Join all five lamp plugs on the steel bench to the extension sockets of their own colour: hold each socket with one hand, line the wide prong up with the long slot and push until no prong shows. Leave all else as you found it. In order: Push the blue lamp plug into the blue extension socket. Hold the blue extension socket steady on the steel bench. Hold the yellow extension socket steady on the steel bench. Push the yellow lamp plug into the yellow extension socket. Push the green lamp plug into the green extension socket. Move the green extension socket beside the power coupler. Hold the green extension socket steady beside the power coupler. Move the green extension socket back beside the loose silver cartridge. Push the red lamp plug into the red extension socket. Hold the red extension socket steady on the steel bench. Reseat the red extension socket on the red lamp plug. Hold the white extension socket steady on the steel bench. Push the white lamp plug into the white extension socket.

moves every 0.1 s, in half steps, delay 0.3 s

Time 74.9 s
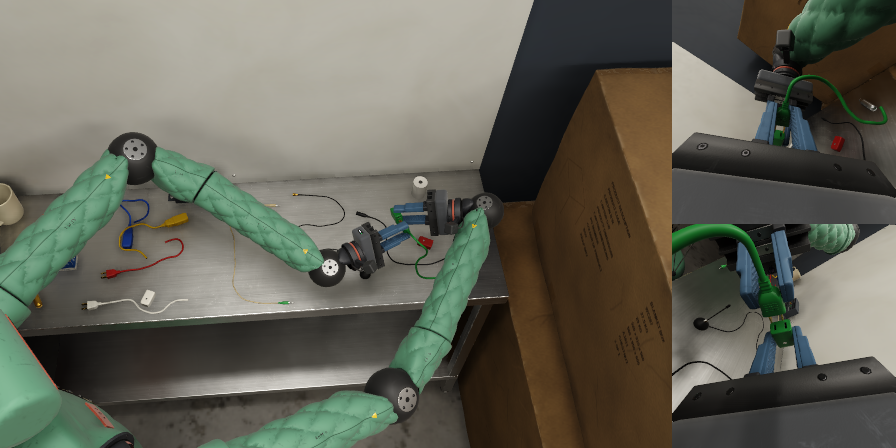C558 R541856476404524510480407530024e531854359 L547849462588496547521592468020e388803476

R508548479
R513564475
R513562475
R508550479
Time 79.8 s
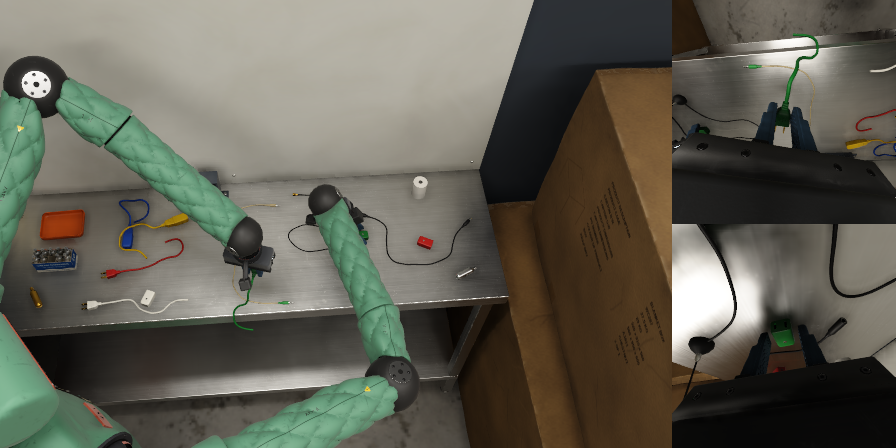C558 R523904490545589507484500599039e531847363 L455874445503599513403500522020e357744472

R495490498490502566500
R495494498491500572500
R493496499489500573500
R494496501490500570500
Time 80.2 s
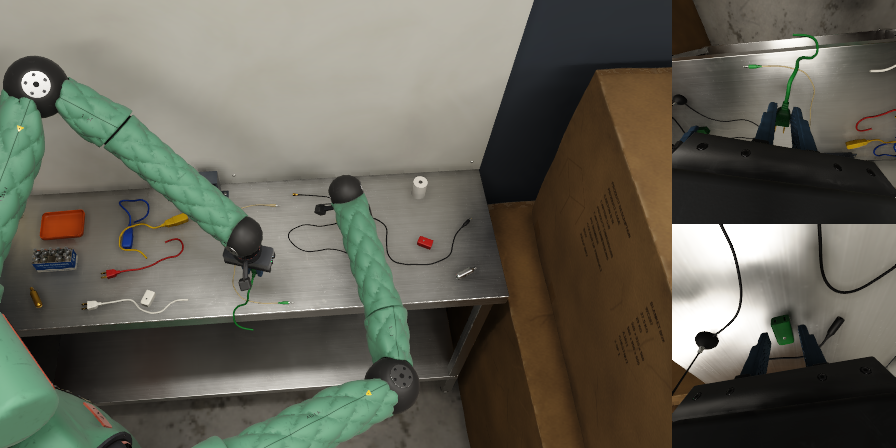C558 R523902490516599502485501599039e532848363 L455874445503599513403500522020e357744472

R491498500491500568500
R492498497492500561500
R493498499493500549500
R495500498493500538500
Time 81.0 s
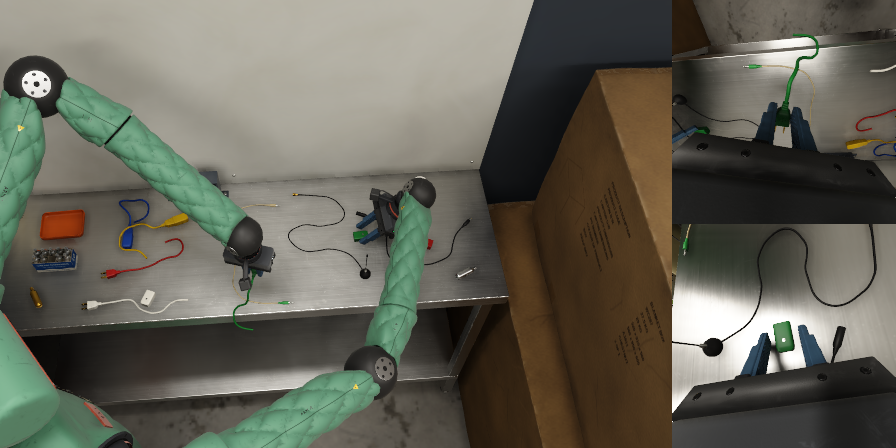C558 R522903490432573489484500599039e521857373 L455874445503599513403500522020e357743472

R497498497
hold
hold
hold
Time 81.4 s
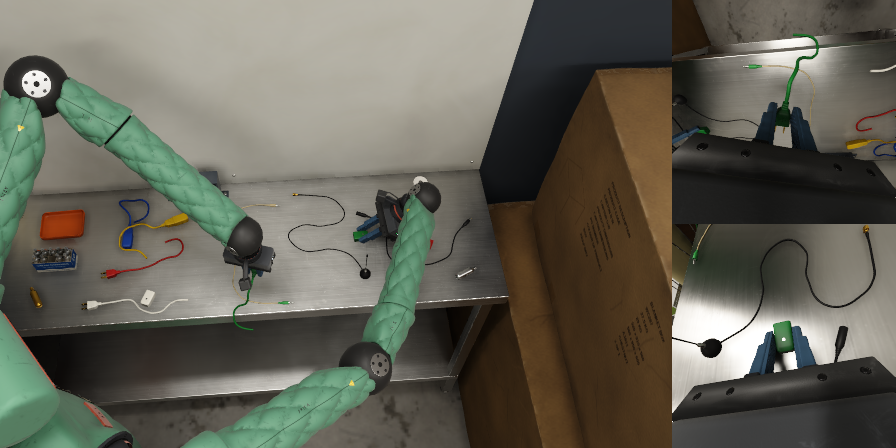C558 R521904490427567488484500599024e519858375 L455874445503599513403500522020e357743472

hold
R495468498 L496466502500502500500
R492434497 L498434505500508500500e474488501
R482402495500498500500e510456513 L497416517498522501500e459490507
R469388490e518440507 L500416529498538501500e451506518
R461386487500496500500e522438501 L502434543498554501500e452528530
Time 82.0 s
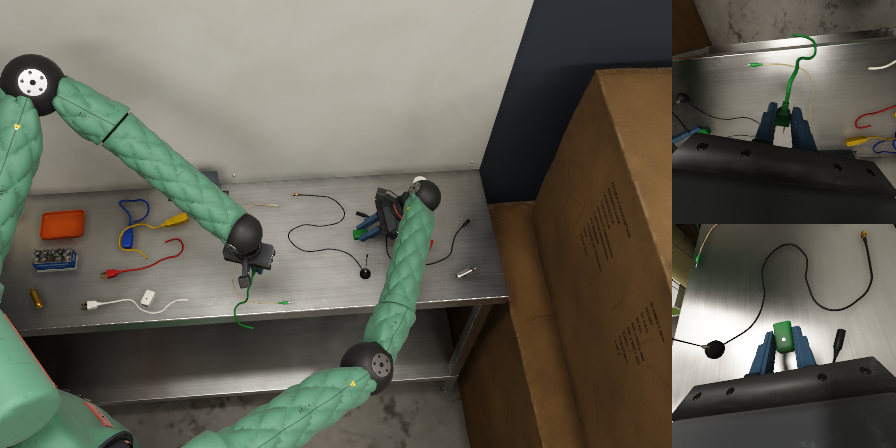C558 R521900490427567488485500599024e519857375 L455869446503599513403500524020e355743472

R452402486e518446501 L505460550498564501500e460546538
R446416487499496503500e514454502 L510482557497568499500e470560542
R444426483499496503500 L513496560499570498500e480564538
R442440482499496503500 L517506554501566497500e491564535
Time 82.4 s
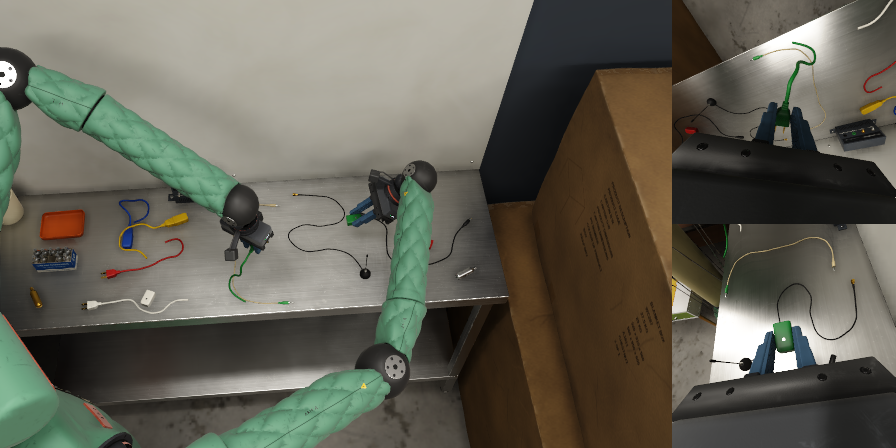C558 R513875487428568487482500598024e528845369 L456853454507599510419500559020e341742476

R439446481 L522508549501560497500e500562530
R434452479500498500500 L527512545501550497500e511560526
R436464480500496500500 L529514540503538497500e522556521
R443474484 L532512532503526497500e531548515
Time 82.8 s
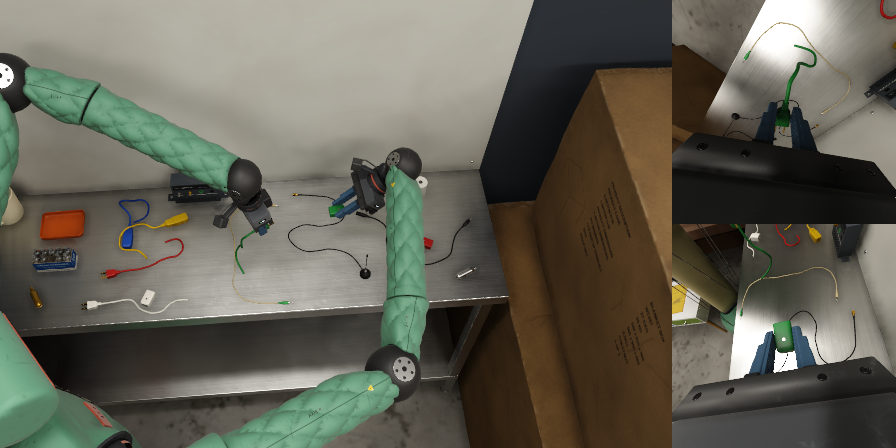C558 R503863484427567484480501598024e532841366 L459854465511599505453501588020e337750481

R450484487 L533508525501514497500e536536508
R463492490 L526504515
R477494493 L516498506
R487496495 L506496499
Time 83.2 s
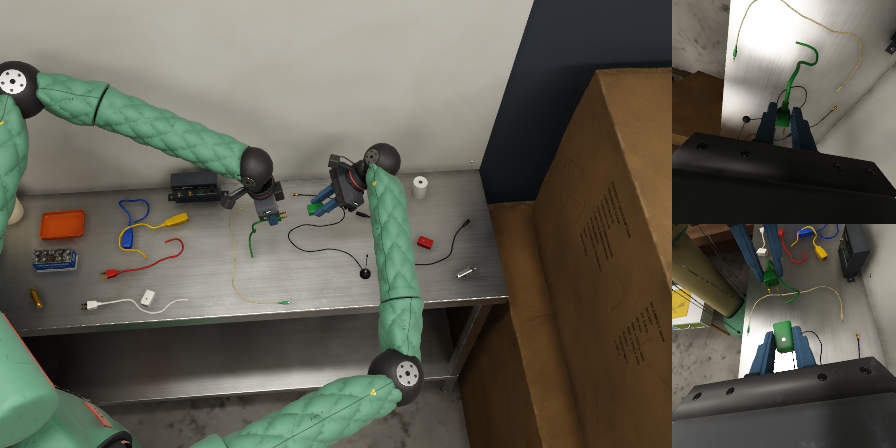C558 R489856480428567483478501598024e533841364 L467857475514599502478501598020e340760485

hold
R496496500
hold
hold
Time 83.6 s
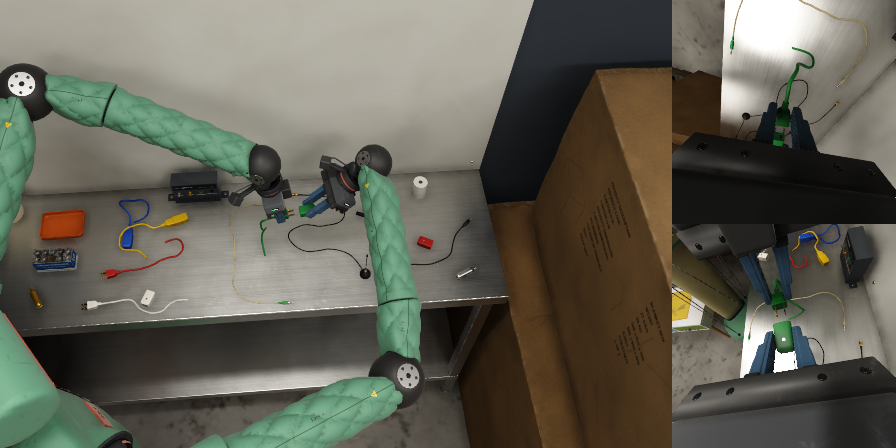C558 R486856479428567483478500597024e533841363 L470857475514599503478500598020e342761485

hold
hold
R497496499
hold
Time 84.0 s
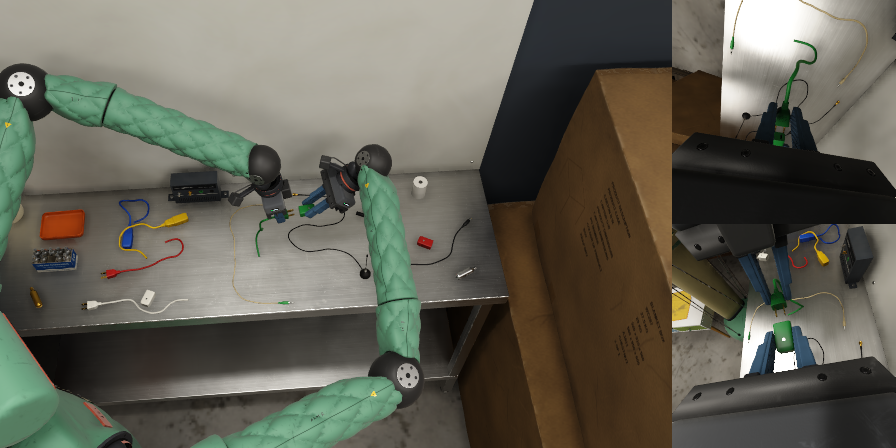C558 R486856479428567483478501597024e533841363 L470857475514599503478501598020e342761485

hold
hold
hold
L503496503500504500500
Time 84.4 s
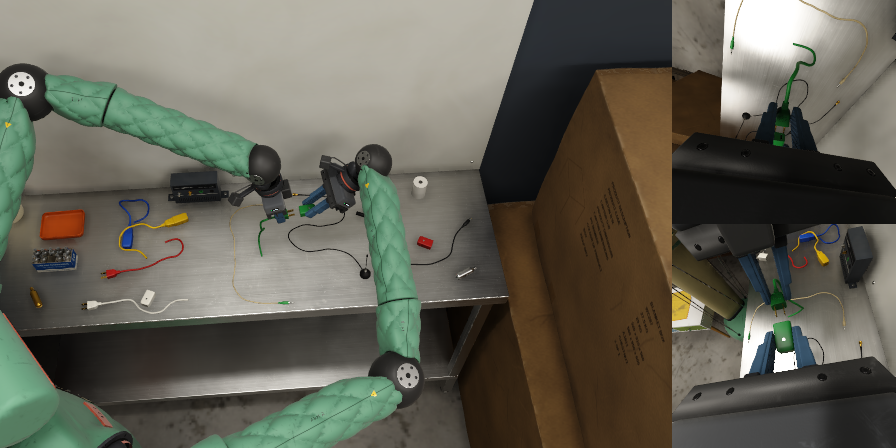C558 R486856479428567483478500597024e533841363 L470857475514599503478500598020e342761485

L511494504501506502500
L510496502500504500500
L509498500500502500500
L507498501
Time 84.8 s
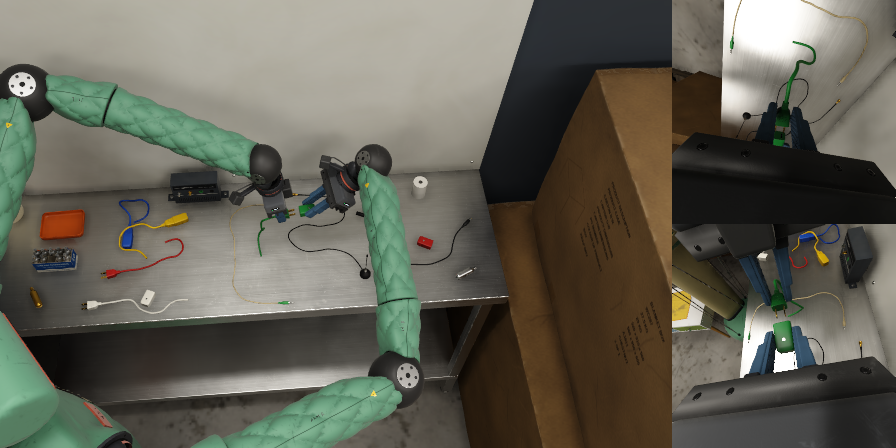C558 R486856479428567483478501597024e533841363 L471857476514599502480500598020e342761485

L509496500
L510496502
L514496502
L512496501
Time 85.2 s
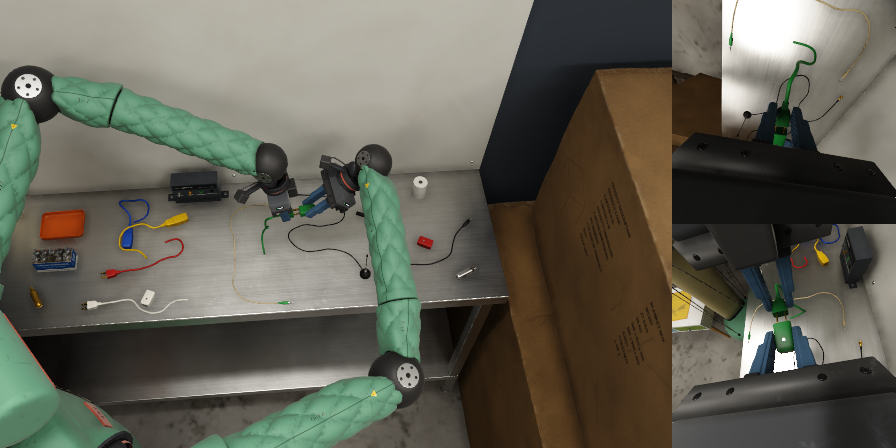C558 R486856479428567483478501598024e533841363 L474857477513599502481500598020e346762485

hold
hold
hold
hold
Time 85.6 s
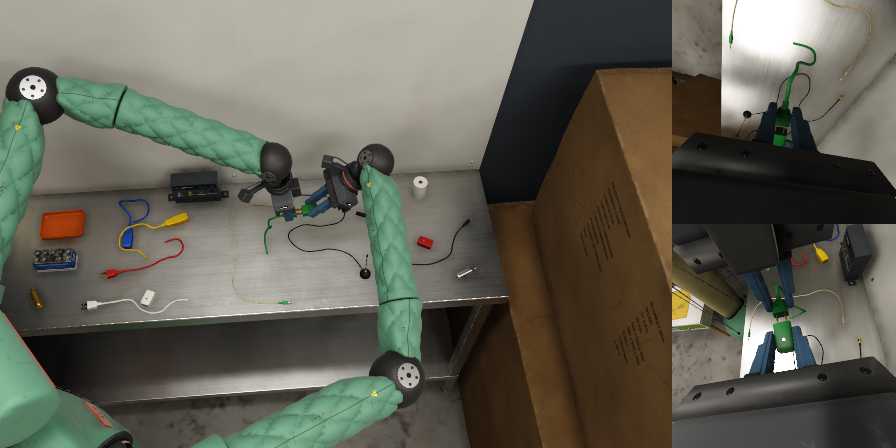C558 R487856479428568484478501598024e533841363 L475857477512599502481500598020e347763484

hold
L496494500e507510501
L488494497e499508503
L481496496e496512506
L478496495e496512506
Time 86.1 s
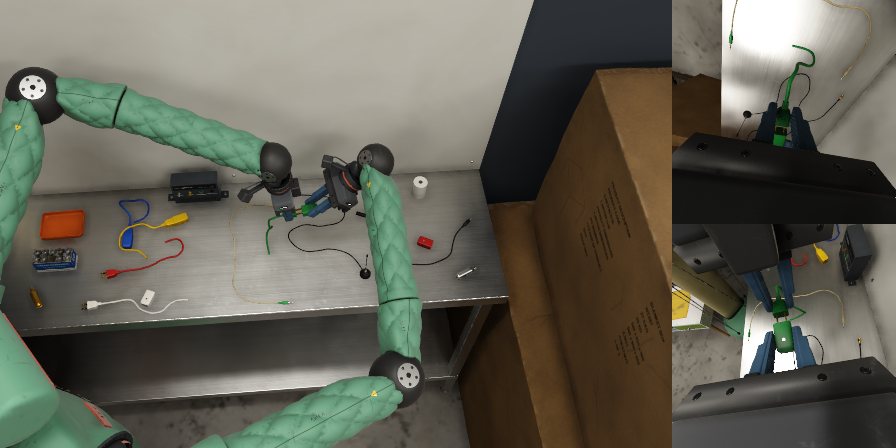C558 R487856479428567483478500598024e533841363 L474857477512599502481500598020e347762484

L485496496
hold
L497498499
hold
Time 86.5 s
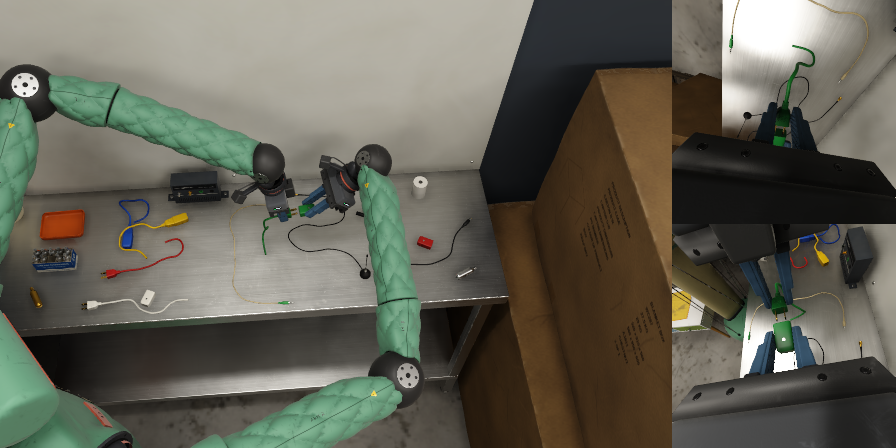C558 R486856479428567483478501597024e533841363 L471857476513599502481500598020e343761485

hold
hold
hold
L500496500
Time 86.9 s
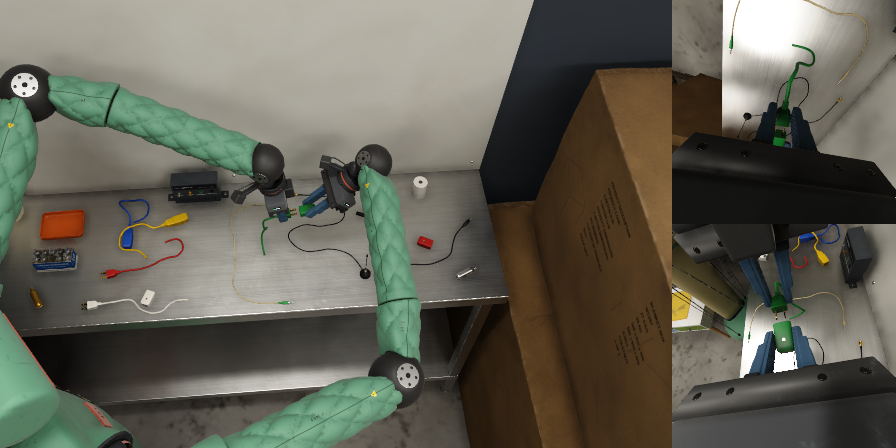C558 R486856479428567483478501597024e533841363 L471857476513599502481500598020e344761485

L504496500500498500500
L504496500
hold
L500496500
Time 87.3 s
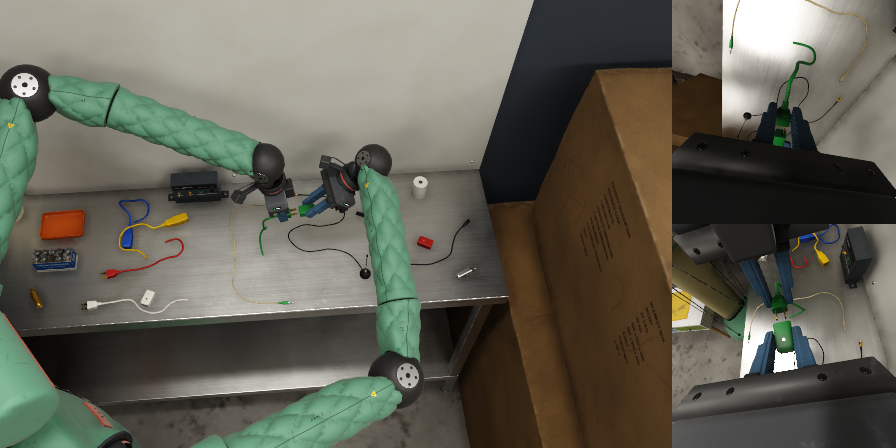C558 R486856479428567483478500597024e533841363 L472857476513599502481500598020e344761485

hold
hold
hold
hold
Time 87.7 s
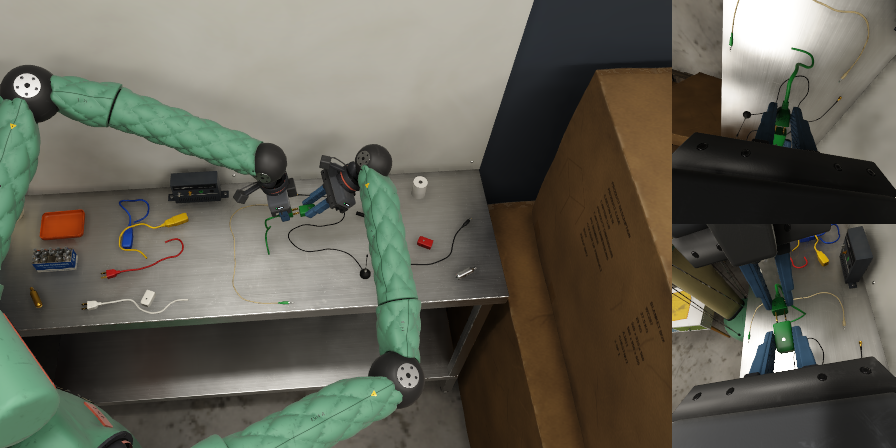C558 R486856479428567483478500597024e533841363 L473857476513599502481500598020e345762484

hold
hold
hold
hold
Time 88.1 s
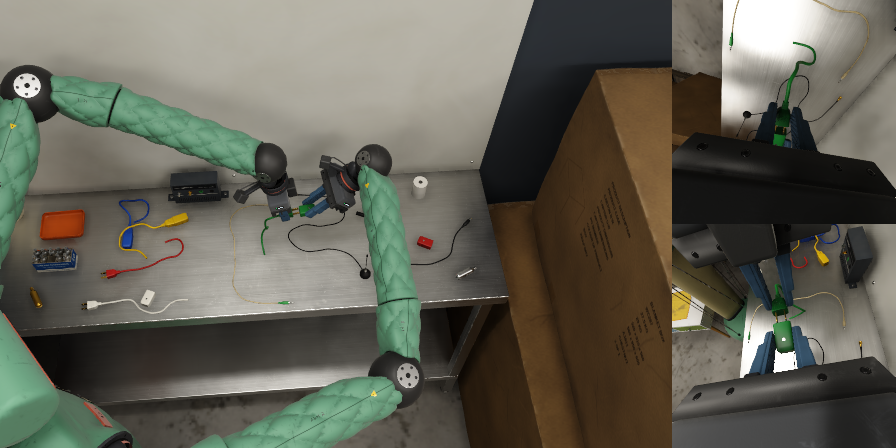C558 R486856479428567483478500597024e533841363 L473857476513599502481500598020e345762484

hold
hold
hold
hold
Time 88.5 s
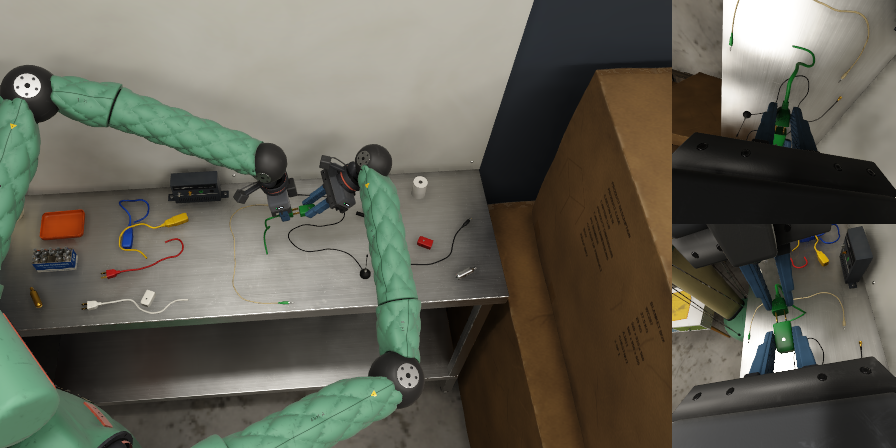C558 R486856479428567483478500597024e533841363 L473857476513599502481500598020e345762484

hold
hold
L495498498496500511500
L492498497495500518500
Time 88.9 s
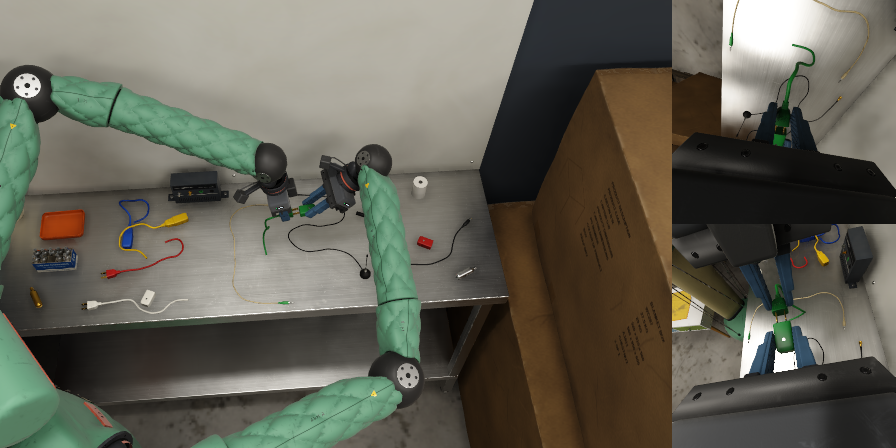C558 R486856479428567483478500597024e533841363 L473857476513599502481500598020e345762484

L497498497497500512500
L500496500
L502496499501500502500
L504496500
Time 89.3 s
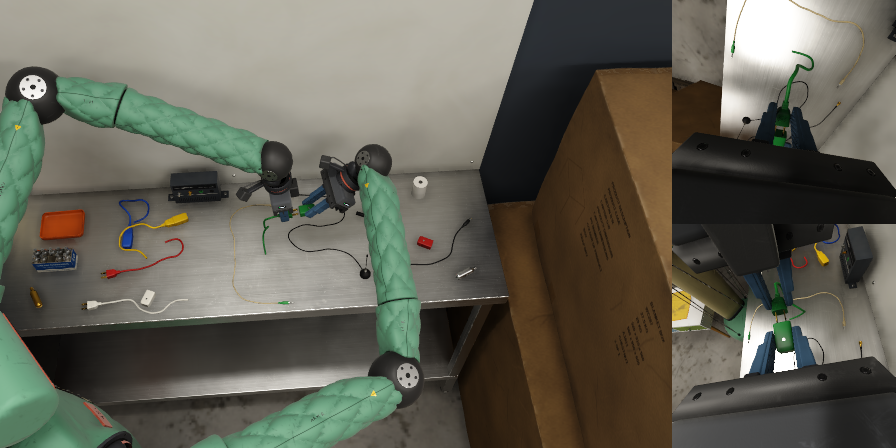C558 R486856479428567483478501597024e533841363 L472857476505600500480501598020e349762484

L510496502
L512496503e528516499
L509496500e523514498
Le516516502
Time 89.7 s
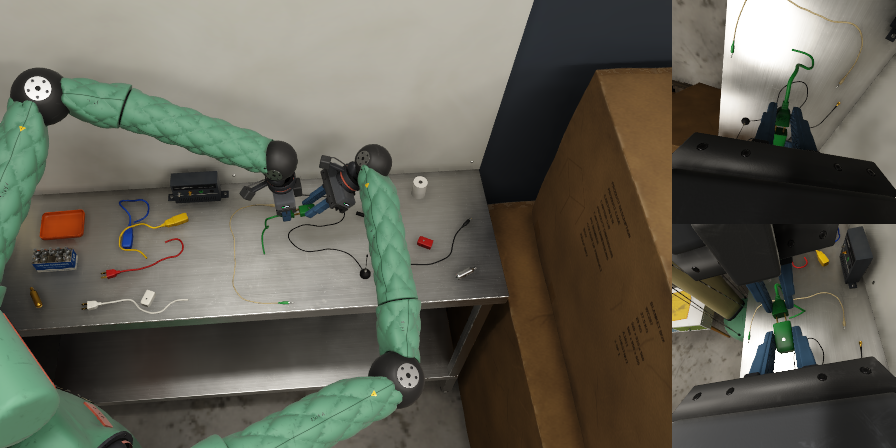C558 R486856479428567483478500597024e533841363 L474857477504600500480501598020e350762483

hold
hold
L498496501
L503496501
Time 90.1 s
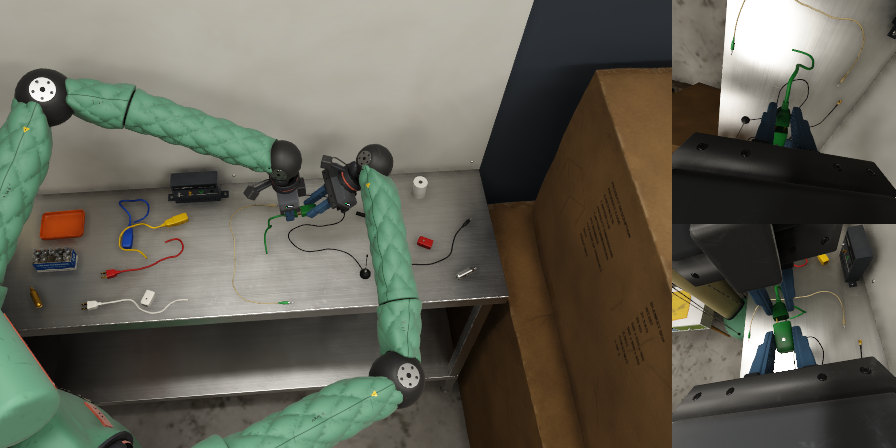C558 R487856479428567483478501598024e533841363 L475857477503600500480501598020e352762483

L512496503500500496500
L522496505501500493500
L527496506501500493500
L527496506501500493500e530520498
